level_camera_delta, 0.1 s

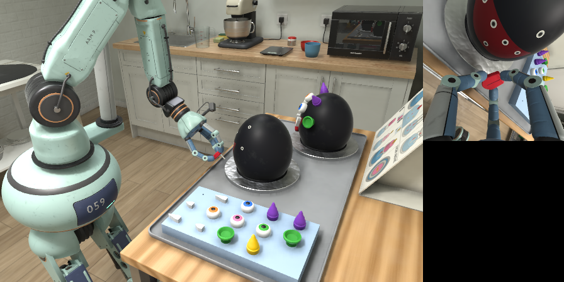R -4 493 853, 65 64 -41, -26 -32 -91, 27, tips 0 -22 145, 18 11 145, -19 11 146. Base. Camera 561, -2 47 88, 100 4 0

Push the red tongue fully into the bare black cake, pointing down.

R497498522487499485485t500526485i468482477m533480476
